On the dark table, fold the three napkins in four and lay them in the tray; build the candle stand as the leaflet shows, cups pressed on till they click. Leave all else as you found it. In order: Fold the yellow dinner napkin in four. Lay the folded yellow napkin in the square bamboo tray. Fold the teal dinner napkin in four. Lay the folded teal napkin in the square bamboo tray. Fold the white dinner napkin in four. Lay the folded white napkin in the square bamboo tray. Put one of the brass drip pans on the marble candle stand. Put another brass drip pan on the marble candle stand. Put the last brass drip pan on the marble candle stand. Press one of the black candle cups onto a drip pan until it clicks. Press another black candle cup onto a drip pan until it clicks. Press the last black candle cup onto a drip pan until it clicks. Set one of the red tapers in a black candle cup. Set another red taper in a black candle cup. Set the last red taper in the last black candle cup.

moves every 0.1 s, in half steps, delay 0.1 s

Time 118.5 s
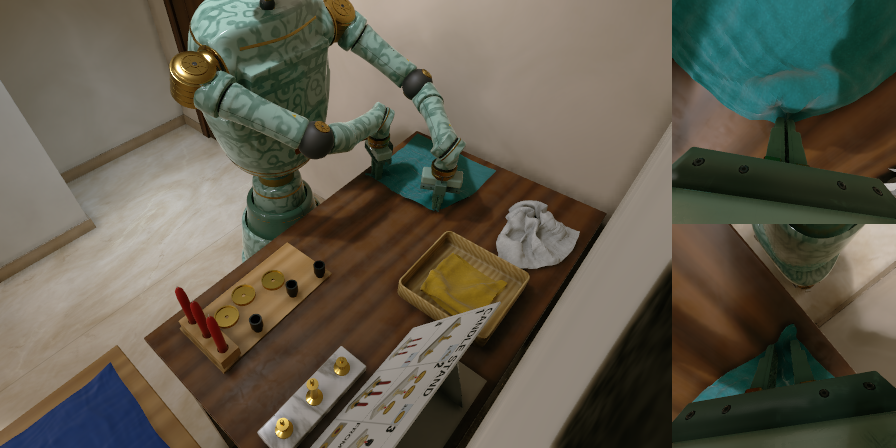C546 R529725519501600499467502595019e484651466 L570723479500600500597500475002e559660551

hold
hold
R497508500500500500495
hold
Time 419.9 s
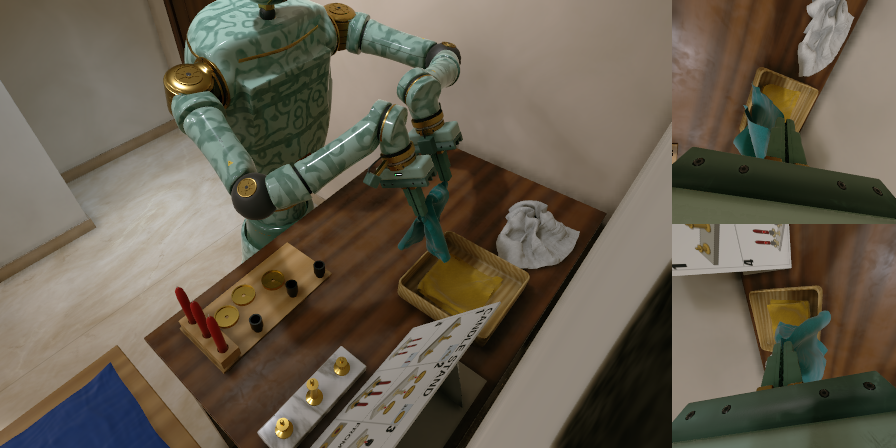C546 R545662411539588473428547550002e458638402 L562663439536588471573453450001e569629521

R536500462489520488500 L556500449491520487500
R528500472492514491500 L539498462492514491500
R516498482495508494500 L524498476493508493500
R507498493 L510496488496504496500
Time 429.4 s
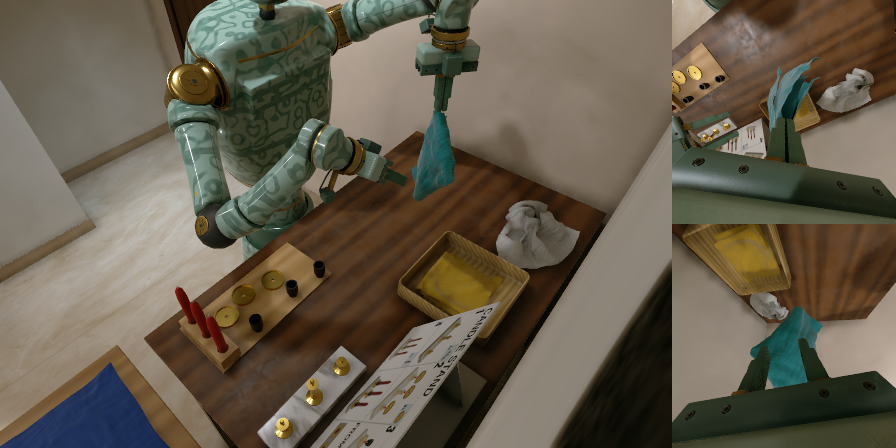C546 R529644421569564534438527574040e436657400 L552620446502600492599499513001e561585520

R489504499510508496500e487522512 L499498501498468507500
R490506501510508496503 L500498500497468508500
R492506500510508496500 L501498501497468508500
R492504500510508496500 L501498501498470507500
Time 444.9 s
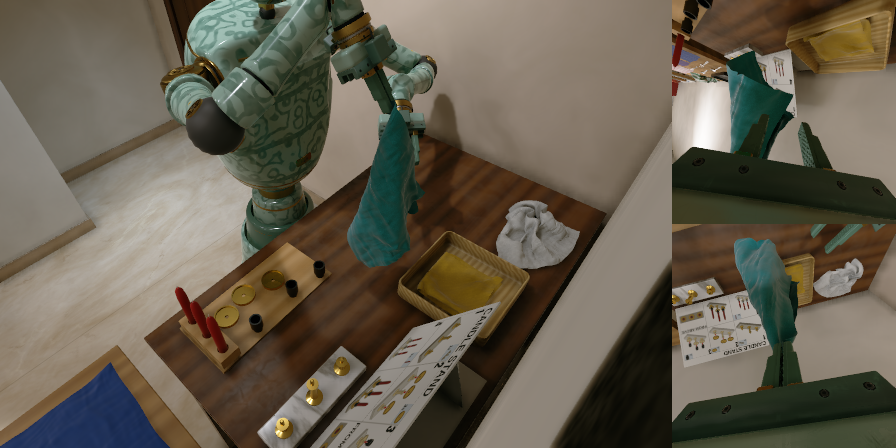C546 R523603419545585472563492577002e449595397 L537658451502537407600500503042e565657566

hold
hold
hold
hold
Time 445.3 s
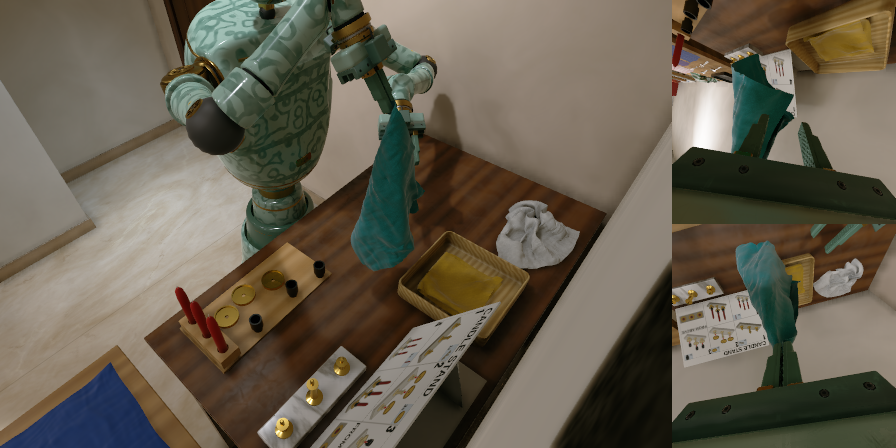C546 R523603419545585472563492577002e449595397 L537658451502537407600500503042e565657566

hold
hold
hold
hold
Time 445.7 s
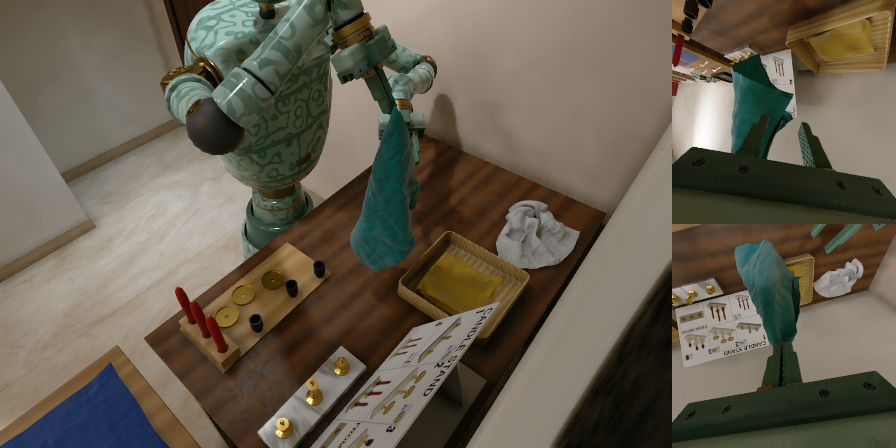C546 R523603419545585472563492577002e449595397 L537658451502537407600500503042e565657566

hold
hold
hold
L505496493500504500500
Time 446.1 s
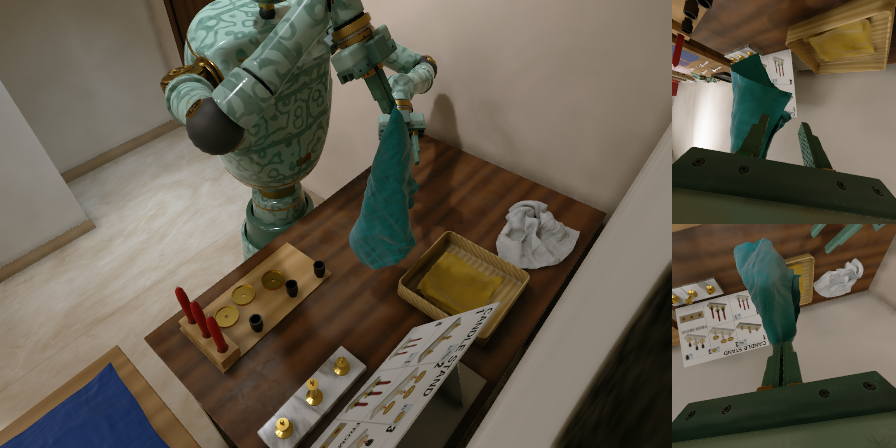C546 R523603419545585472563492577002e449595397 L537658451502537407600500503042e565657566

L513494485501510499500
L522492474504516499500
L531490466506522500497
L531488463507526499500
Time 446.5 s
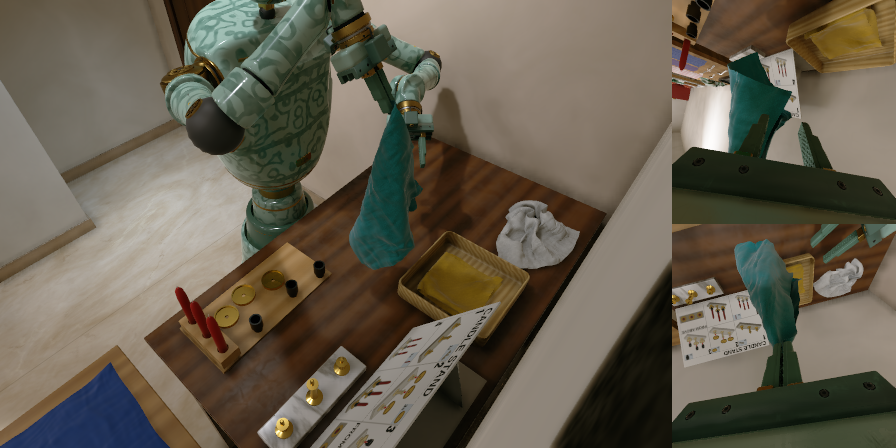C546 R523603419545585472563492577002e449595397 L541657447494539408600500494042e567653564

L529490463507528499500
L521492467507528499500
L514494474507528499497
L507496480507528499500
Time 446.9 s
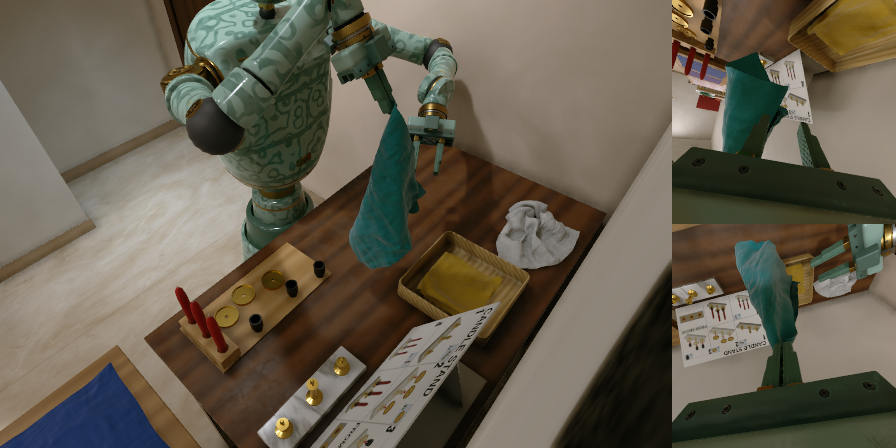C546 R523603419545585472563492577002e449595397 L547656439477544413596500474036e573641558

L496500484506526500496
L487504485503518500500
L481506482501508499497
L476514476
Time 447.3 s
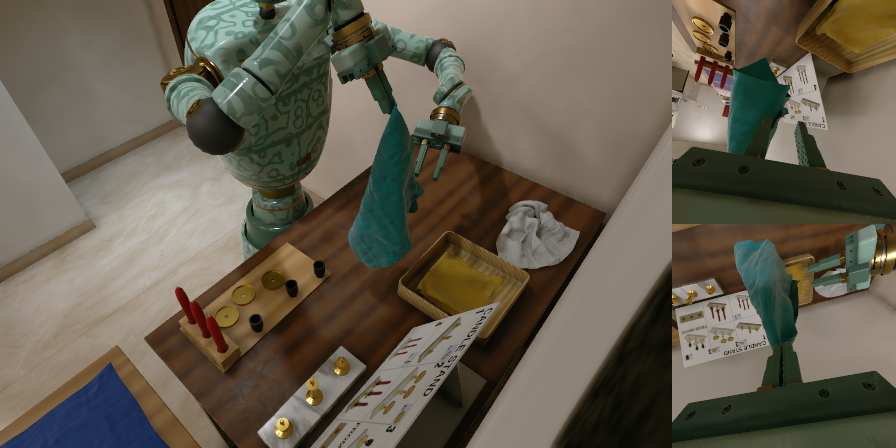C546 R523603419545585472563492577002e449595397 L546657435463547419591500459029e574639552

L472518472
L477516478
L485510487
L492504494
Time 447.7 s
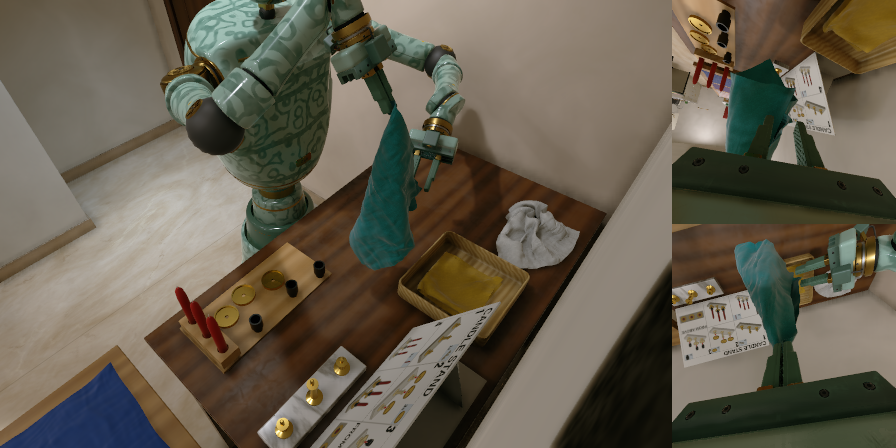C546 R523603419545585472563492577002e449595397 L541660429464547420591500459029e573641546

hold
hold
hold
L500500500500500500485
L501500499500500500471
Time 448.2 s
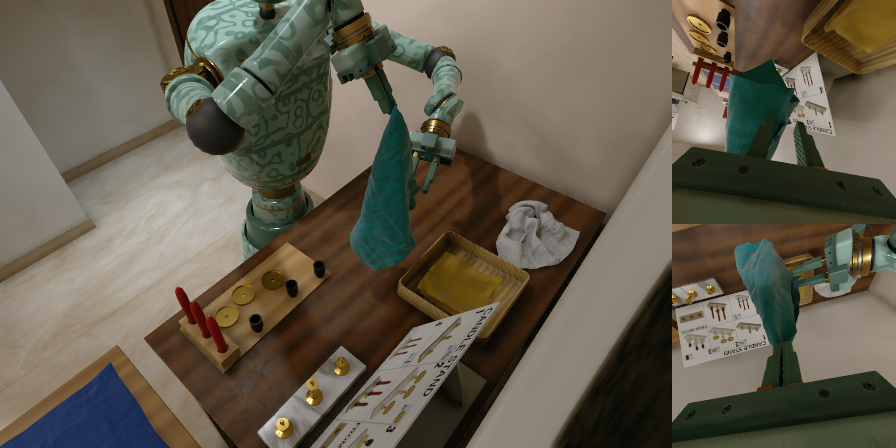C546 R523603419545585472563492577002e449595397 L540660429464547420591500459029e572641545

hold
hold
L500500500
hold
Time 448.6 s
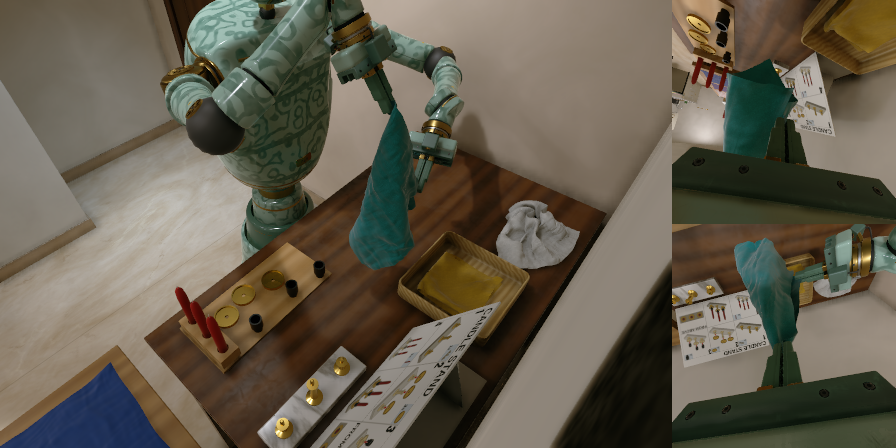C546 R523603419545585472563492577002e449595397 L541660429464547420591500459002e572641544

hold
hold
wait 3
R499500501499496501500 L503496506501500499500
R497500500498490504500 L505492512503502494500
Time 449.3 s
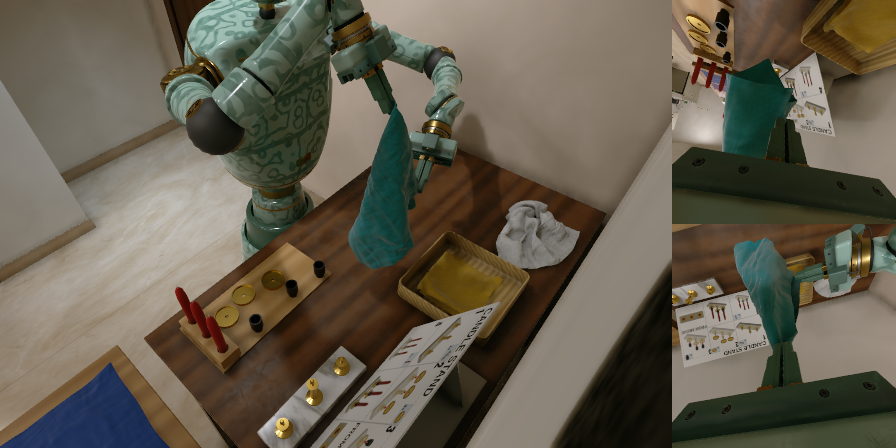C546 R523603419545585472563492577002e449595397 L541661429464547420591500459002e572641544

R497502500497482508500 L513486520509506489500
R497504500494474511500e497502497 L518482529512506486500
R497508500492470512500 L521482532513508485500
R497508500492468512500 L520482533514508482500
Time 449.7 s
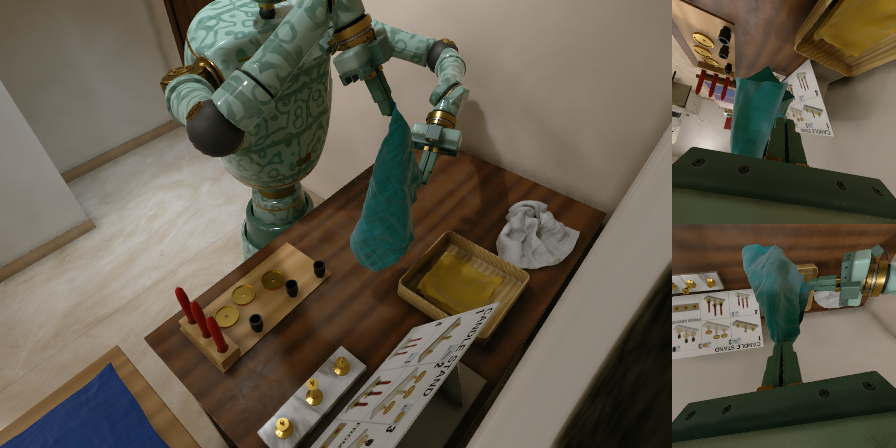C546 R523604419543587476551498586002e449596397 L544658434465555424590496456002e574637546

R496510498494466514500e500508497 L520480533514508482500
R496512498494466514500e494500497 L520478533514508482500
R496514498492468512500 L523478534514508482500
R496514501492468512500 L520478533515508484500
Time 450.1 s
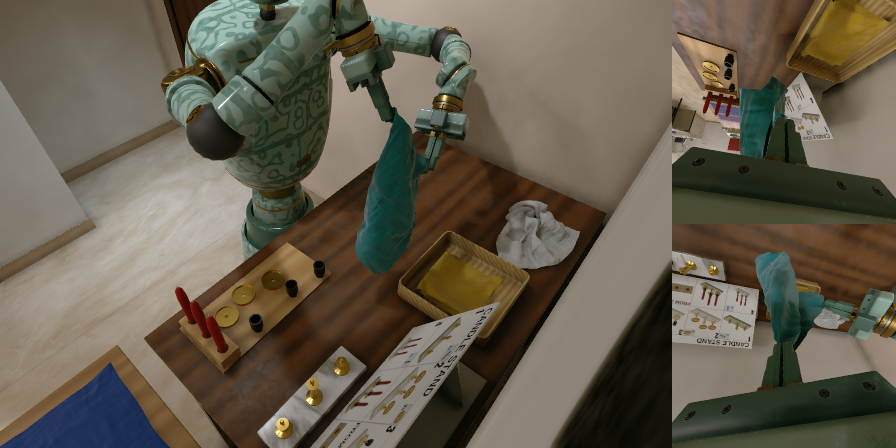C546 R522607418539590482528507596002e449597396 L549654441469567432586488450002e576629549

R496518501492468512500e499502499 L520480533515508484500
R497518500494468514500 L521480532514508482500
R497518500494466514500 L520478533515508484500
R496520501494466511500e497506497 L518478535516506485500
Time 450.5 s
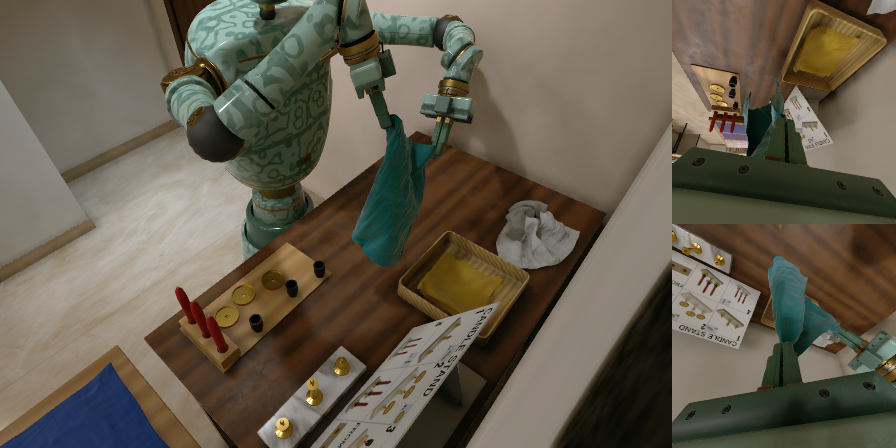C546 R521611418534593486502514599002e449598396 L554649448475577442581483443002e577622551

R496522501495466510500 L520480533519504485500
R496524501497466508500 L518478535519502485500
R499530501497466508500e499516496 L517478533520502487500
R499534501497466508500 L518480535520502487500
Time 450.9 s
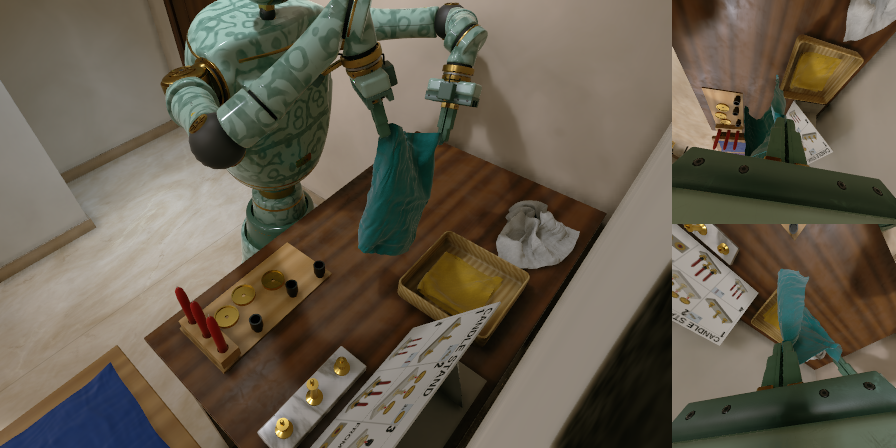C546 R521616418529595492476516596002e449601395 L558645455482587453577483439002e577614551

R497538503498464510500 L517478533519502488500
R497542503498464510500 L517478533519502488500
R497542503497466508500e499524496 L518476532520502487500
R496544501497466508500 L517478533520502487500
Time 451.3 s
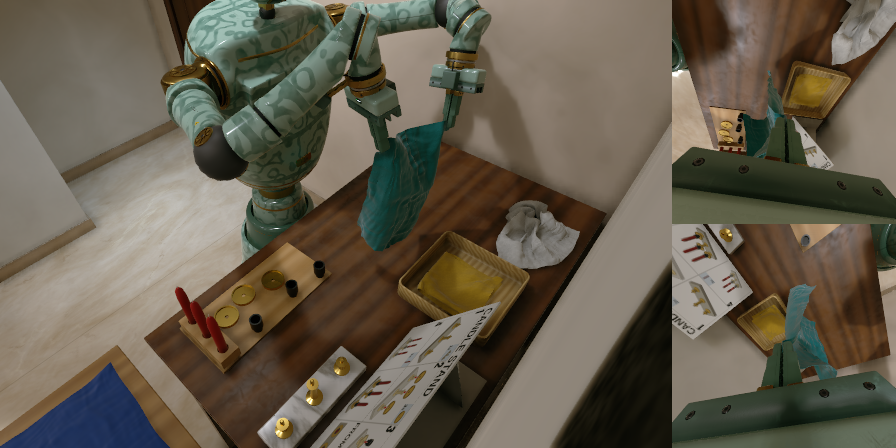C546 R521625419524597497450515585002e450607395 L562641463490594467575485436002e576607551

R496546501498466507500 L515476535519500488500
R499544501498470507500 L514478530517500489500
R499532501497478506500 L510484523515502492500
R499520501498484504500 L506490516510502493500
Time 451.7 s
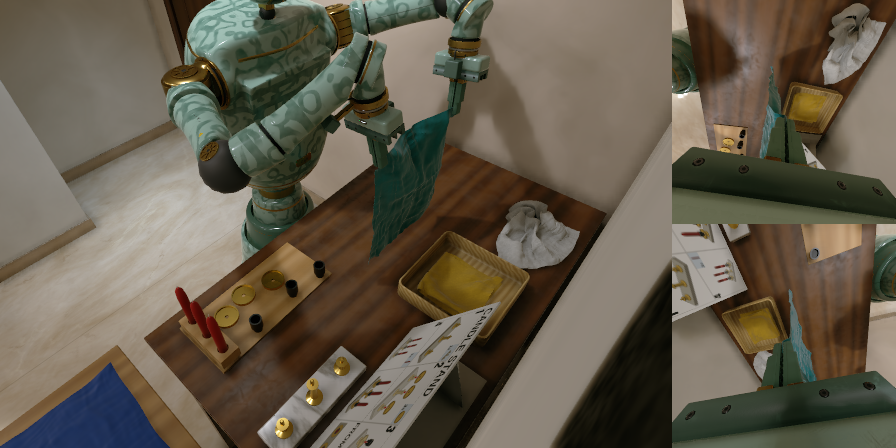C546 R520635419518598500431513571002e450614394 L566636469498598480574488433002e575600551

R499510501
hold
hold
hold
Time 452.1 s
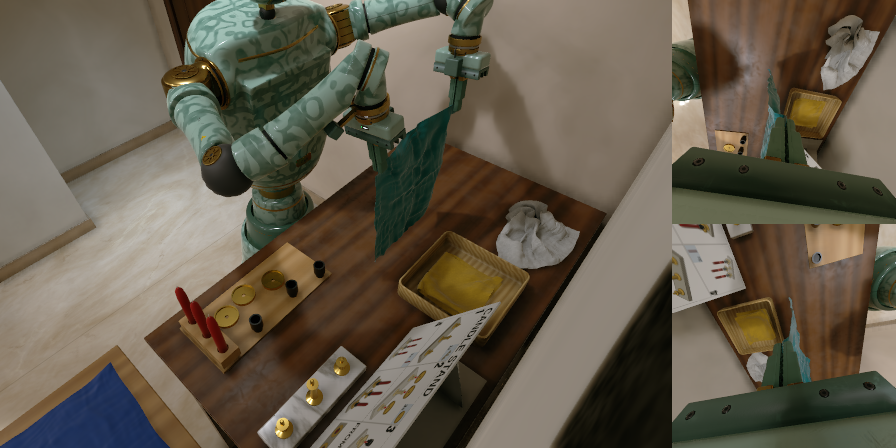C546 R520637419517599501427512567002e451616394 L567635471500599483573488433002e574598550

hold
hold
hold
hold
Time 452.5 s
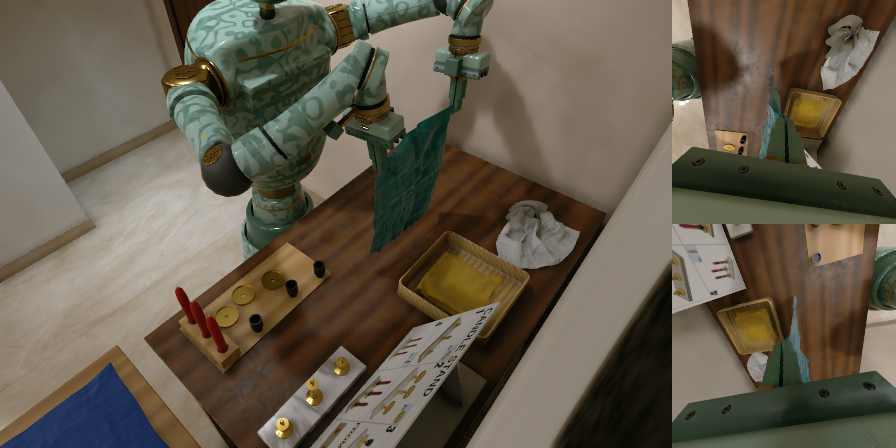C546 R520637419517599501427512567002e451616394 L567635471500599483573488433002e574598550

hold
hold
hold
hold
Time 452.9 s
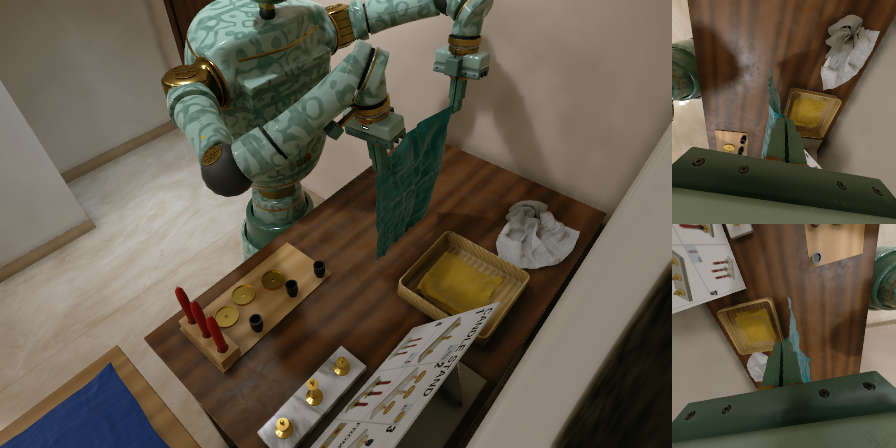C546 R520637419517599501427512567002e451616394 L567635471500599483573488433002e574598550

hold
hold
hold
hold
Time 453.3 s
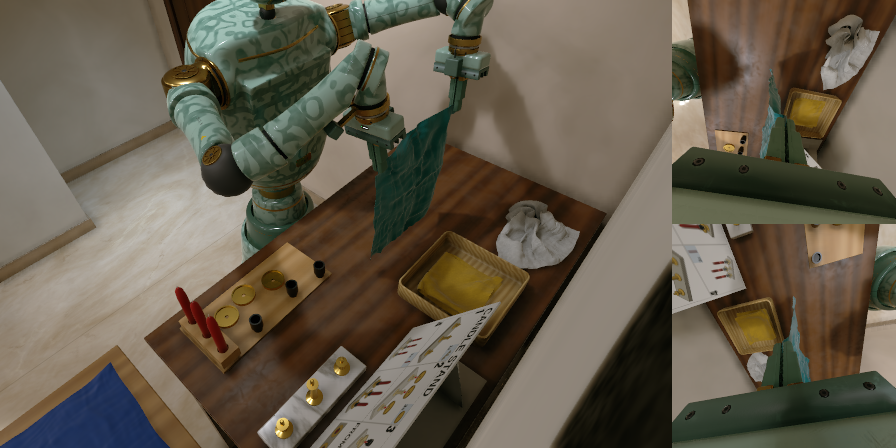C546 R520637419517599501427512568002e451616394 L567635471500599483573488433002e574598550

hold
hold
hold
hold
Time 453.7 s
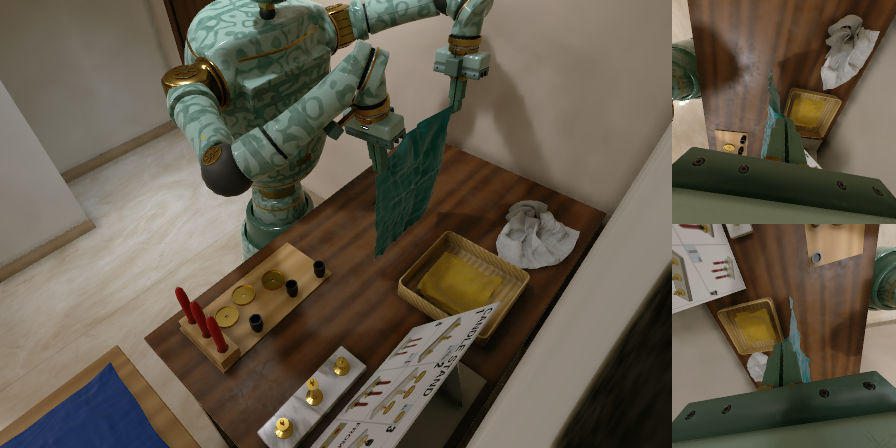C546 R520637419517599501427512567002e451616394 L567635471500599483573488433002e574598550

hold
hold
hold
hold
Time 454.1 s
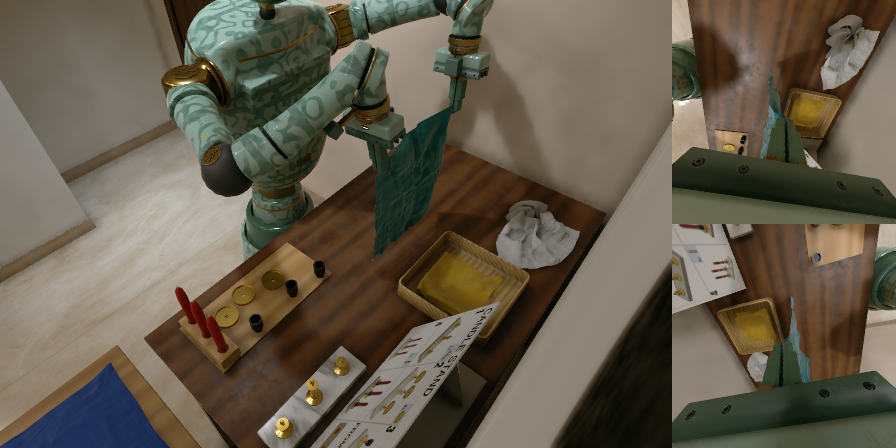C546 R520637419517599501427512567002e451616394 L567635471500599483573488433002e574598550

hold
hold
hold
hold
hold
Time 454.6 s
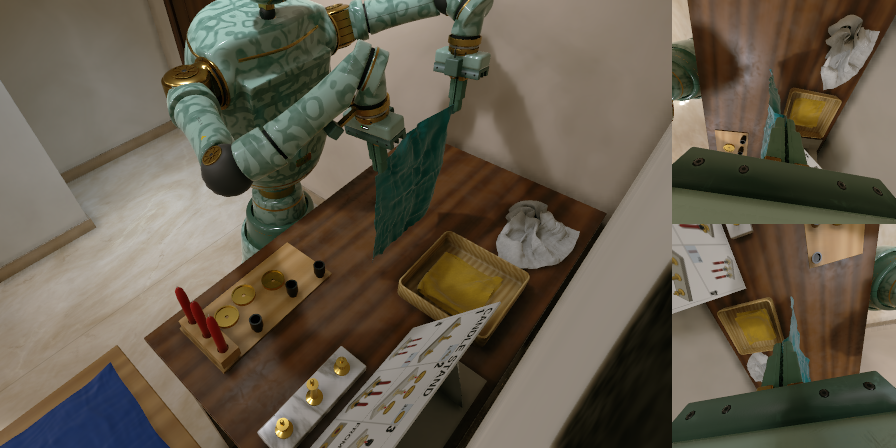C546 R520637419517599501427512567002e451616394 L567635471500599483573488433002e574598550

R490498504 L493498507501500499500
R481498509500500503500 L485500513504500499500
R468498516500500506500 L472500523507500499500
R457498521498500507500 L462500529509500498500
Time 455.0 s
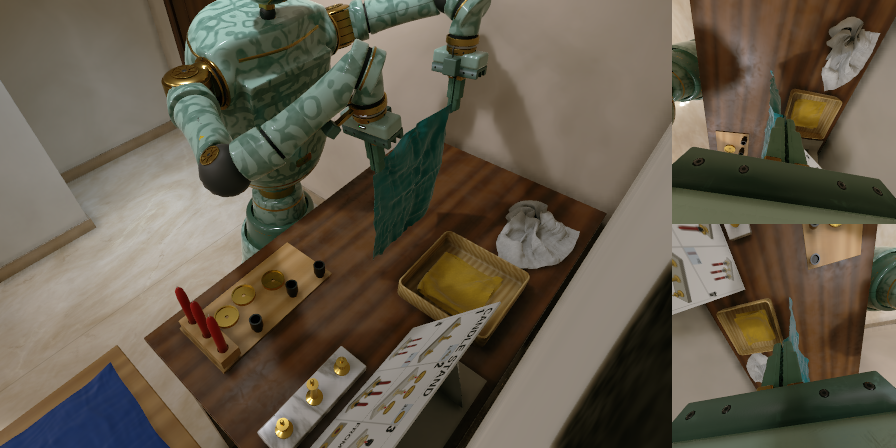C546 R518637419516599500427512568002e450615394 L565635472501599484573489433002e574597551

R449498525498500507500 L457500533510500496500
R448496529500500508500 L457502536511500498500
R449498533500500508500 L457504539511498498500
R453500535500500508500 L457502539510498499500
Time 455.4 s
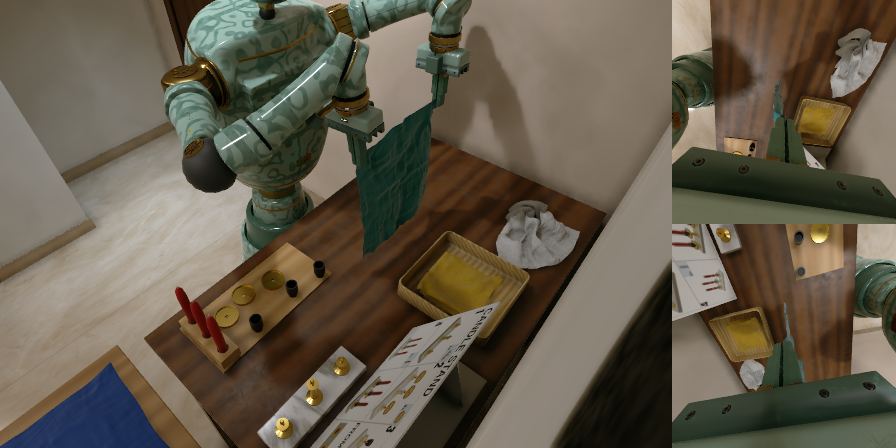C546 R508636424512599499427509568002e444610392 L557636479503600491573492432002e573593553

R456500538504498507500 L456502540507500502500
R456502540505498506500 L454504542506502503500
R454504542504500504500e489498497 L456506540505502506500
R456506540504500504500 L457506539505500506500
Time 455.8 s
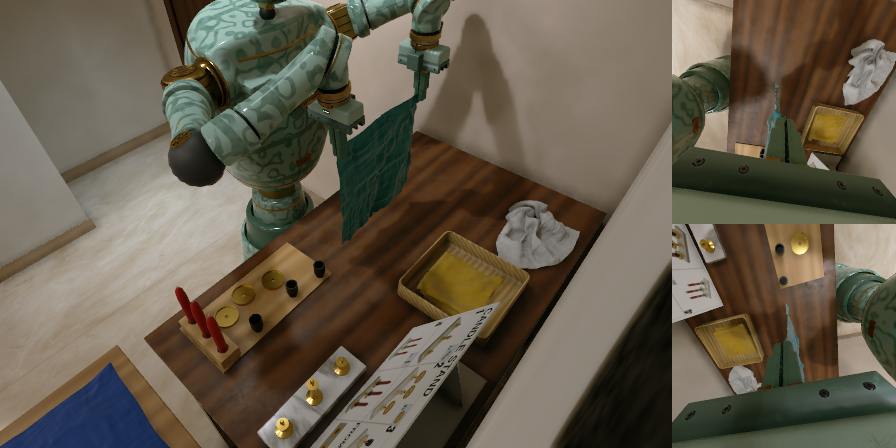C546 R498637432507600501426505568002e440606391 L547637488504600497574495432002e572590557

R460510536504500504500 L460510536504500504500
R463516534504500504500 L465516532503500503500
R473528527 L472528523
R484540515 L484542512
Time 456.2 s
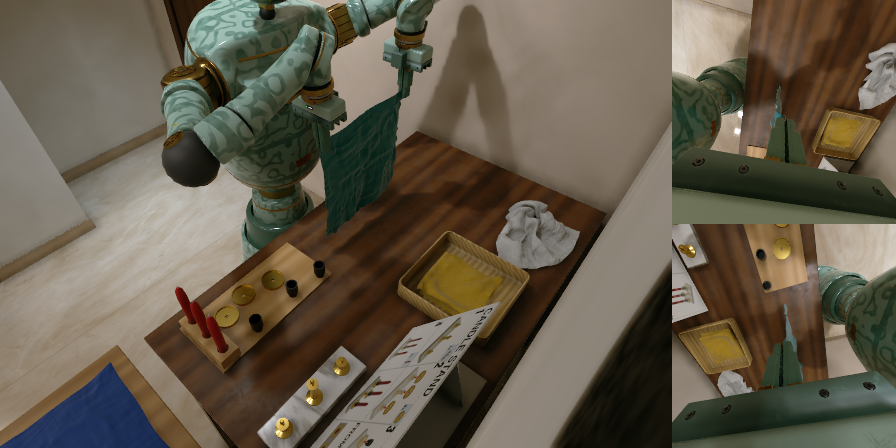C546 R490639440504600503427501568002e438607390 L539639496500600499574499432002e572590560

R504546496499500499500 L504546496499500499500
R522546480496500496500 L522544480496500496500
R531540472495500494500 L531538472495500494500
R531534469495500494500e503542500 L535534470495500494500
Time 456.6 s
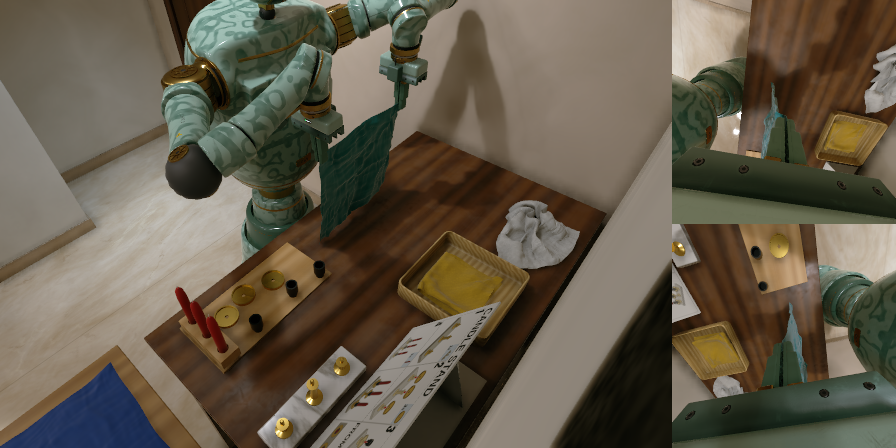C546 R490649440505600502427502568002e438614389 L539649495502600499574498433002e573596560

R531534469495500494500e506544503 L534534472495500494500
R533536470495500494500e507544505 L531536472495500494500
R530538473495500494500 L530538473495500494500
R528540474495500494500 L528540474495500494500
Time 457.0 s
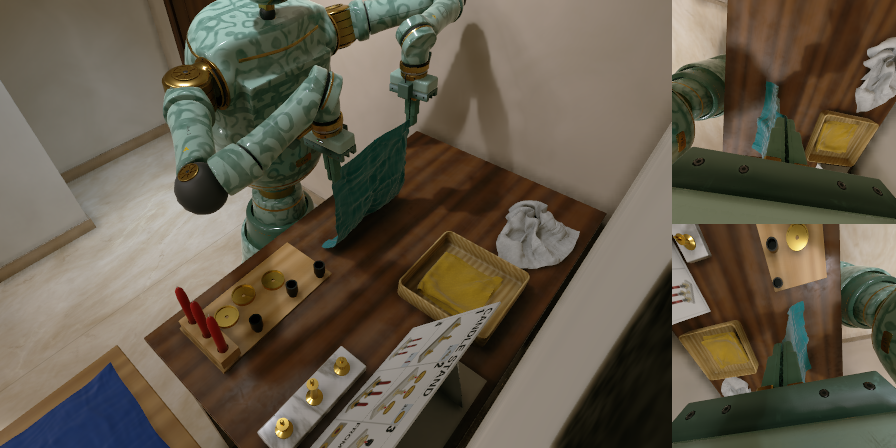C546 R497657434509600499427508568002e439623390 L546657489505600495574493433002e575602557

R528540474495500494500 L528540474495500494500
R528540474495500494500 L528540474496502496500
R528540474496500496500 L529540476496500496500
R527540473496500496500 L529538476495500494500
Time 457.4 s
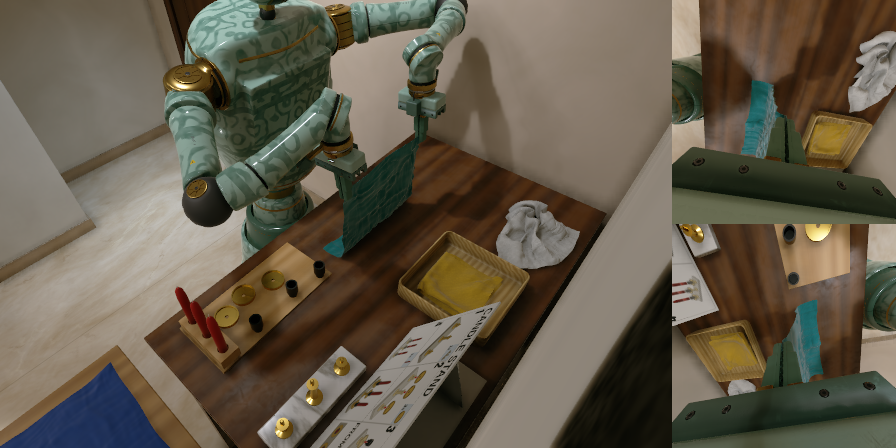C546 R503666428513599495427513567002e439632391 L553666483509599492573488433002e576609554

R527538473496500496500 L528538474
R528538474495500494500e502548517 L528540474496500496500
R528540474495500494500 L528540474496500496500
R527540473496500496500 L528538477496500496500
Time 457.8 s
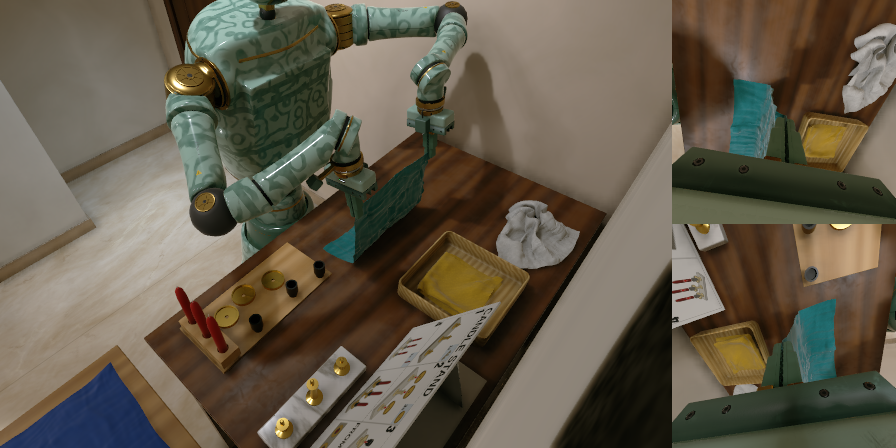C546 R510674422516598493428517567002e440642394 L559675477512599489573484433002e577615551

R527538476496500496500 L527538476496500496500
R525536477496500496500 L525536477496500496500
R519526482 L518526484496500496500
R510516491497500497500 L510514491
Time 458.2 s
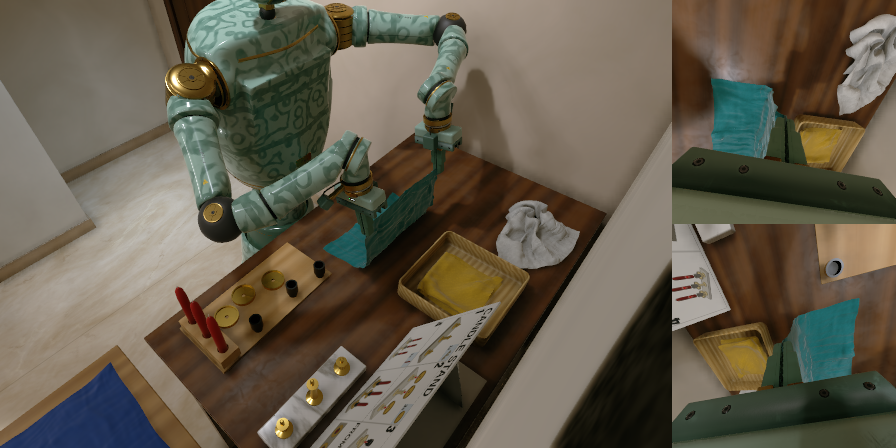C546 R516683416518598490428520567002e440650398 L565683471514598487572480434002e576621548

R504506496 L504506496
hold
hold
hold
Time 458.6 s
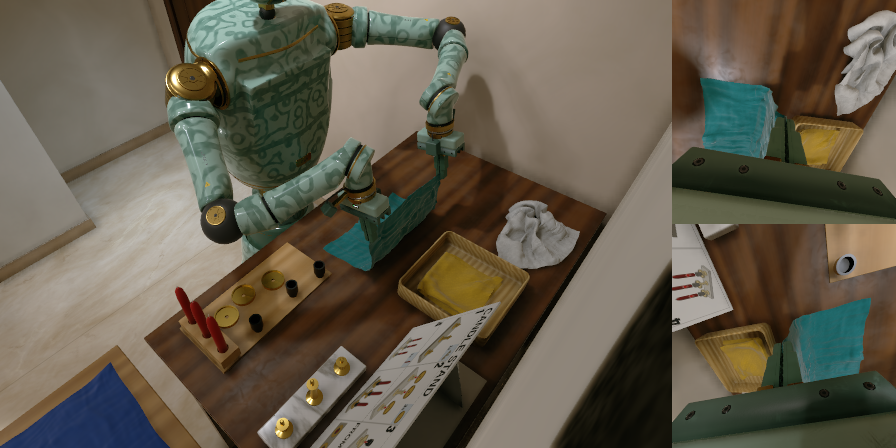C546 R518685415520597489428522566002e441652399 L567686470515598485572479434002e576623548

hold
R494504503497500497500 L496502504497500497500
R491510508496500496500 L491510508496500496500
R484522515493500493500 L485522513493500493500
R479530519489500491500 L481530520492500488500
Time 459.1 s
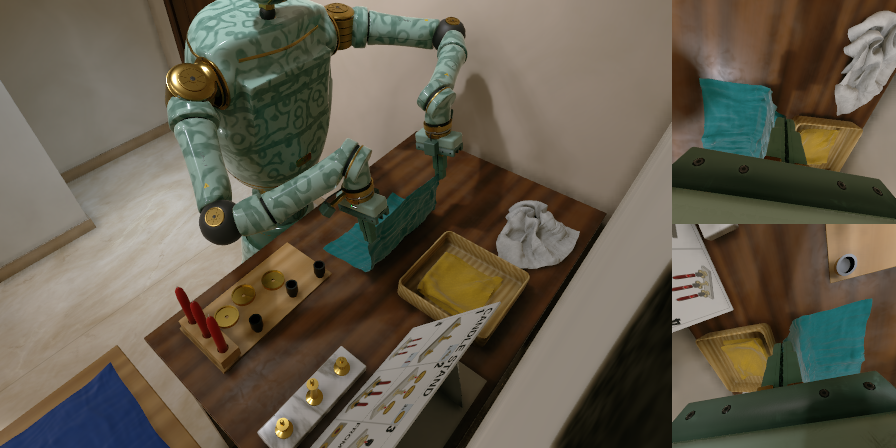C546 R517687416521597487429524566002e439653399 L566687471517597484572477434002e576623549

R475536523489500491500e467540514 L476536524491500487500
R473538524491500490500 L473536524491500490500
R474538521491500490500 L475538523492500491500
R474538521492500491500 L475540523492500491500
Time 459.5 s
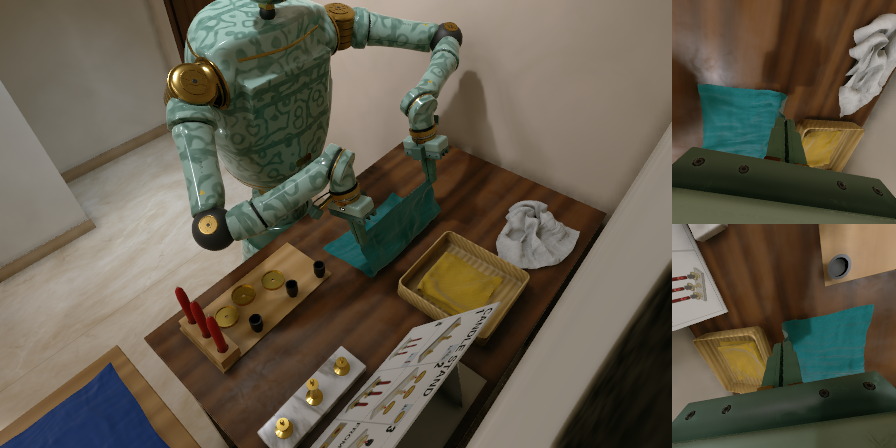C546 R512694420528594481431534564002e432661402 L561694475525594477570467436002e576629553

R475538523490500492500 L473540524492500491500
R473538524492500494500 L475540526492500491500
R473538524493500493500 L476538524492500491500
R475540523493500493500 L475540523495500491500
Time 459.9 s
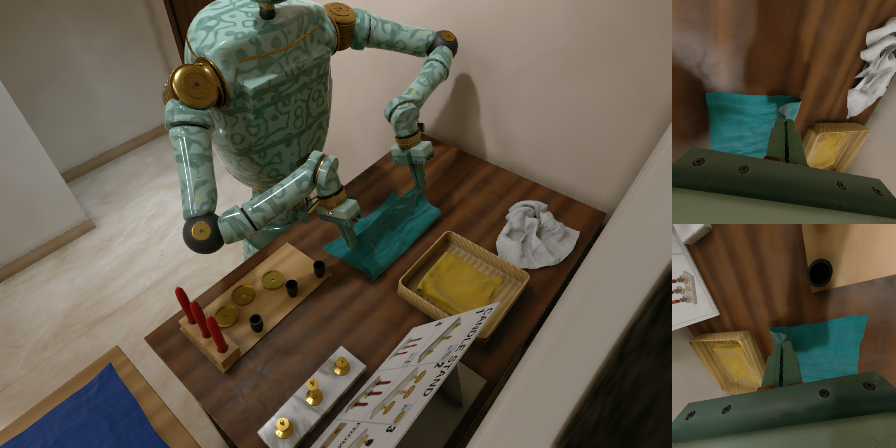C546 R506703425534591475433542561002e425667405 L555703480530591472567458439002e575635557

R475540523495500494500 L475540523496500493500
R475542523496500496500 L475542523496500496500
R476542522497500497500 L478542523497502497500
R479538519 L478538520
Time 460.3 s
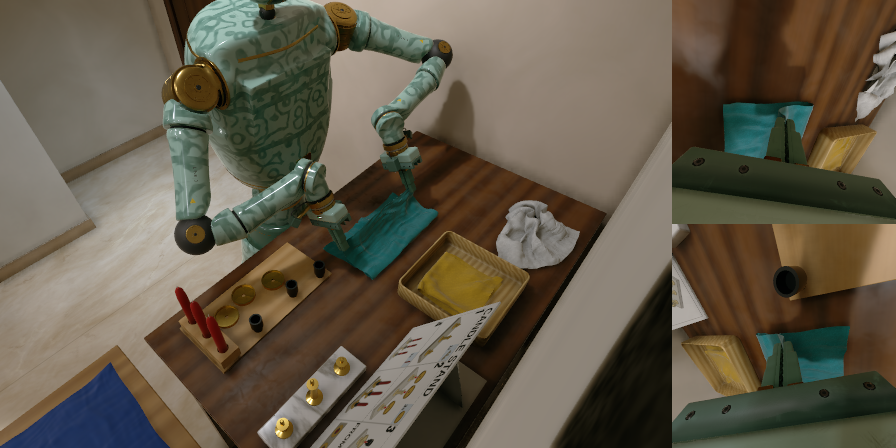C546 R501712430538588472435547560002e418672408 L550712485535588468565453441002e572643559

R482530513 L484528515
R488518508 L490520509
R494508505
L500502503
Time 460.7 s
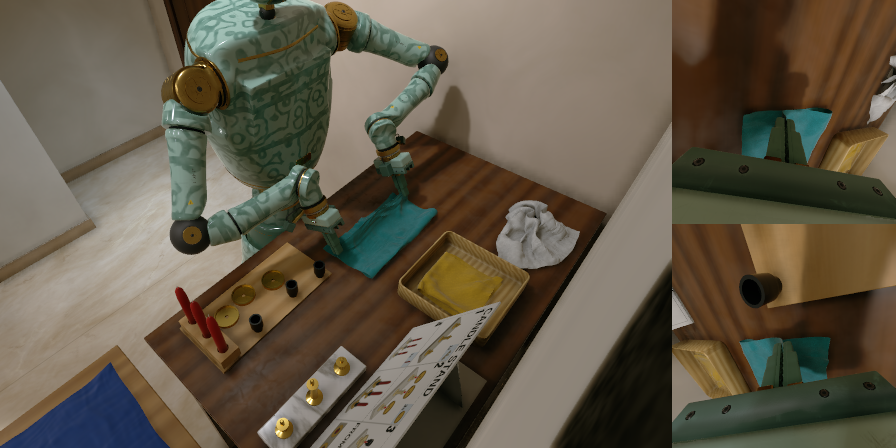C546 R498718433539588471436548560002e415674411 L546718488535588468565452440002e571647560

R500500500
hold
hold
R499502501499500499500 L499500501499498499500
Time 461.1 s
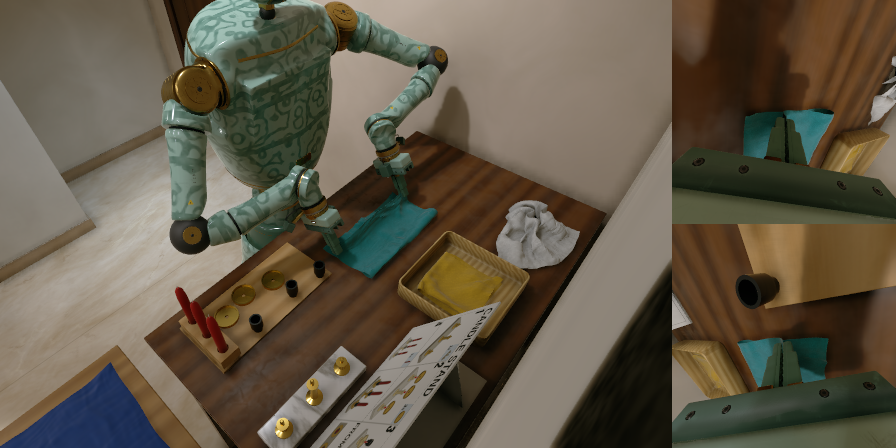C546 R497719434539588471436548560002e415674411 L546719489535588468565453440002e570647560

R497504503497500497500 L497504503497498497500
R494508503496500496500 L496510504496500496500
R494512503495500494500 L496512504495502494500
R496514504492500494500 L494512505493500493500
